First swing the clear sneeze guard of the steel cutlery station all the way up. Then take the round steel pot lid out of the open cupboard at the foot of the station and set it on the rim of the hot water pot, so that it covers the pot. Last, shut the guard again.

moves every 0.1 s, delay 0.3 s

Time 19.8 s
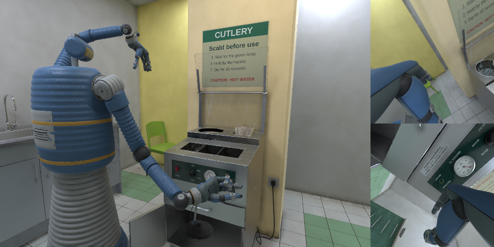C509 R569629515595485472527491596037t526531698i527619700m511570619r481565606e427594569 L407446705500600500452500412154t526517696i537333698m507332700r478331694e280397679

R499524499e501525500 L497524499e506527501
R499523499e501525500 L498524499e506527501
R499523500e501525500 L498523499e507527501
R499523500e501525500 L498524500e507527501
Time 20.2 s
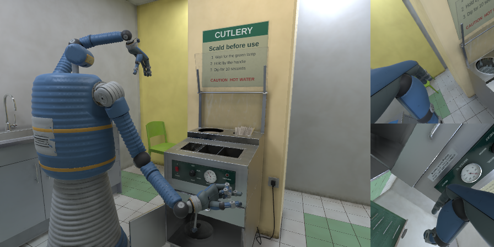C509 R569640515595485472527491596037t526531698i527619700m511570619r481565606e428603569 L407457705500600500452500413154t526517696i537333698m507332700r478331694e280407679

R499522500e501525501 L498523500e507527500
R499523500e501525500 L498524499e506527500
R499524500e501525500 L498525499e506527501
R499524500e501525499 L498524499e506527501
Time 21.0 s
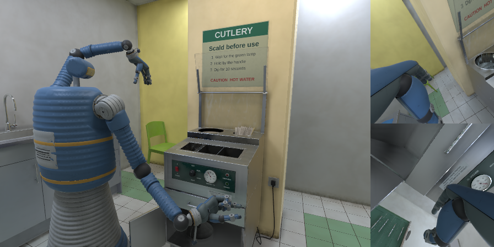C509 R569660515595485472527491596037t526531698i527619700m511570619r481565606e428624569 L407476705500600500452500412154t526517696i537333698m507332700r478331694e280427679

R499522500e501525500 L498523499e506527500
R499523500e501525500 L498524499e506527500
R499523500e501525500 L498524499e506527501
R499524500e501525499 L498524500e506527501
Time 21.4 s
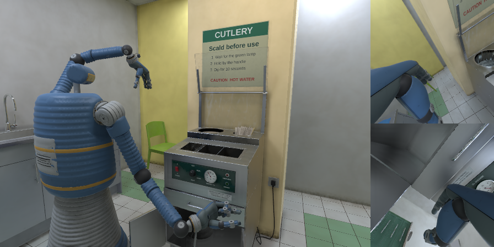C509 R569669515595485472527491596037t526531698i527619700m511570619r481565606e428633569 L406485705500600500452500412154t526517696i537333698m507332700r478331694e280437679

R499523500e501525499 L498523500e506526501
R500522500e501524500 L498522500e506526500
R500520500e500525501 L498521499e506526500
R499517499e500525502 L498518499e507526499
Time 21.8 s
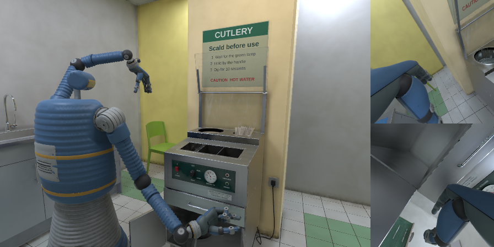C509 R569677515595485472527491596037t526531698i527619700m511570619r481565606e428640569 L406494705500600500452500412154t526517696i537333698m507332700r478331694e280444679

R499513499e499521502 L498514499e507521499
R499508500e500513501 L498508500e506514499
hold
hold
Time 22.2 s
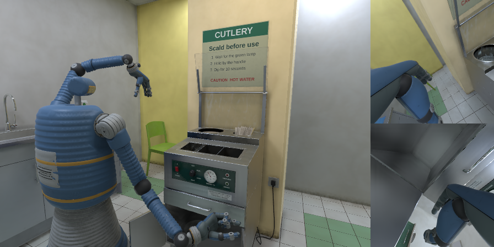C509 R569686515595485472527491596037t526531698i527619700m511570619r481565606e428651570 L406502705500600500452500412154t526517696i537333698m507332700r478331694e280455679

hold
R497502502500499501500
R494507506500497502500 L499500499
R489515513499492503500
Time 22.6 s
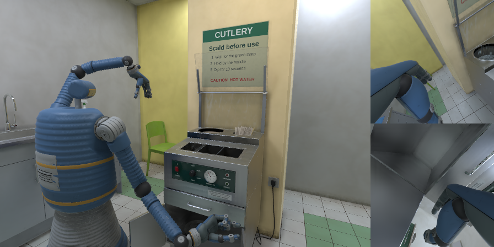C509 R569687515595485472527491596037t526531698i527619700m511570619r481565606e428652570 L406504705500600500452500412154t526517696i537333698m507332700r478331694e280456679

R486523520498489504500
R482531526497485505500
R479535530497483507500e488507474
R477536533497482508500e488507473
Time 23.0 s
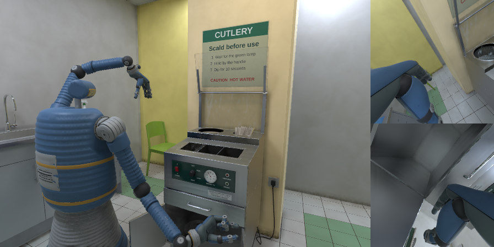C509 R567691518597487477522492597037t526531698i527619700m511570619r481565606e426653569 L407504705500600500452500412154t526517696i537333698m507332700r478331694e281456679

R477536535497482509500e490506474
R478535537497482510500
R479533537498482511500 L498499500
R480531539498482512500
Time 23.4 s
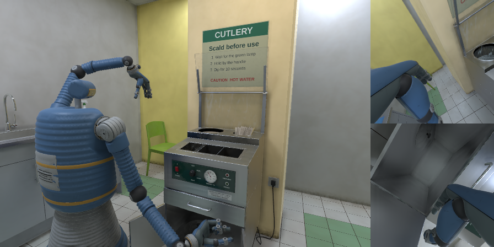C509 R559706532600496500500498600037t526531698i527619700m511570619r481565606e421656559 L407504705500600500452500412154t526517696i537333698m507332700r478331694e281456679

R480530540498483512500
R480528542498484511500
R480527543498485511500e501500494
R481525545498486511500e501500497
